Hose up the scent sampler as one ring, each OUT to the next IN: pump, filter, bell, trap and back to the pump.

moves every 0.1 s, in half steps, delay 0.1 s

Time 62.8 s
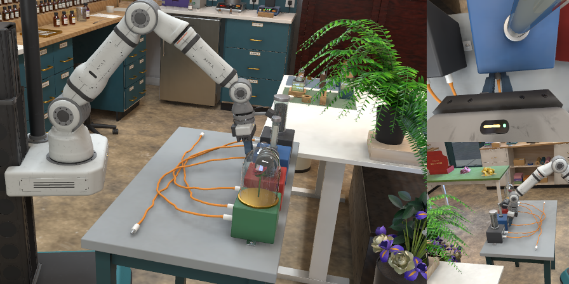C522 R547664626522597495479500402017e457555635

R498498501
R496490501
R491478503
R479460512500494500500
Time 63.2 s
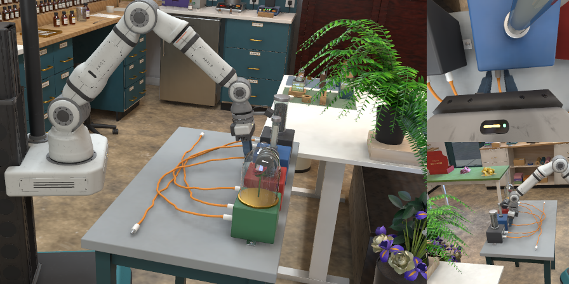C522 R546663626522598495479500402026e456554635

R469450524500486500500
R459464551500468500500
R453486575500450500500
R448500590500440500500
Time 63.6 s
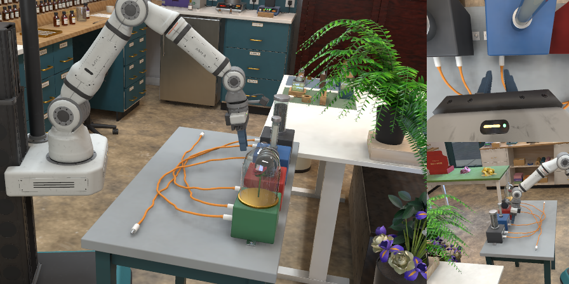C522 R541655631522597498489500401026e449549637

R447500592500436500500
R447500592500436500500
R448500594503436501500
R448500594503438501500
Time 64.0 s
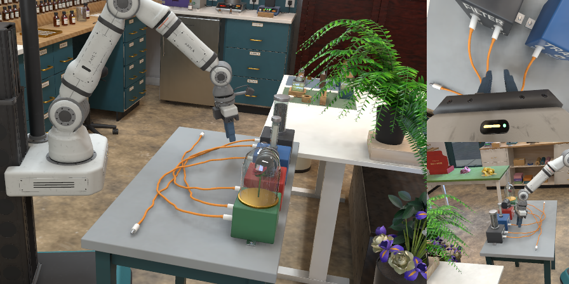C522 R530655650521597506532499405026e441545642

R447500592502438499500
R447500592500436500500
R449500592500436500500
R449508592503438501500
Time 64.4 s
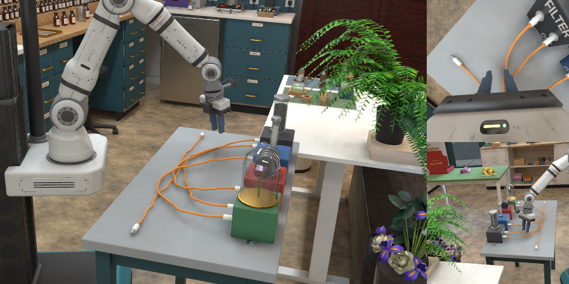C522 R518655671515598516574499433026e435543648

R449516587503440501500
R456526576503448501500
R465532562500458500500
R476528543500470500500
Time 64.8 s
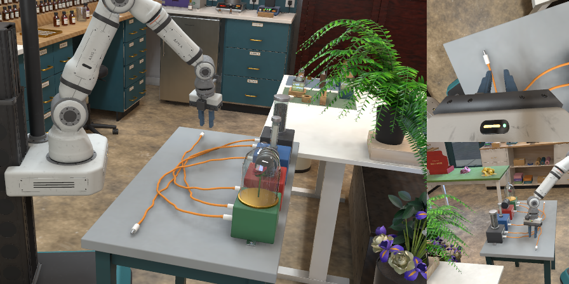C522 R509658687508597521593500463026e435543652

R484518525500482500500
R493508511502492499500
hold
R500500500
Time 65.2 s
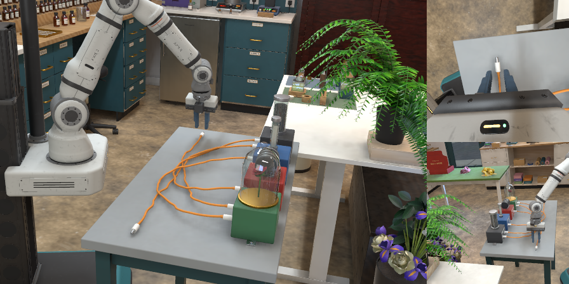C522 R506662693505597522598500478026e437544655

hold
R500500500
R501508502
R501518504501498502500
R500534506
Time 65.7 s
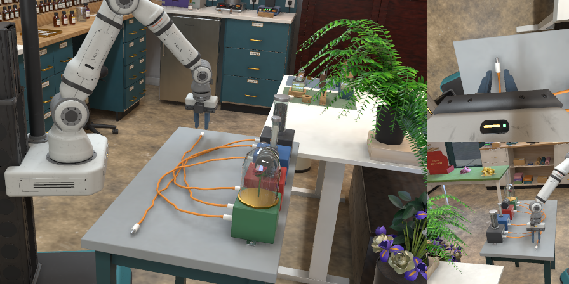C522 R506663693505597522598500478026e438545656

R503544507498498501500
R500538506
R501526504
R499512503
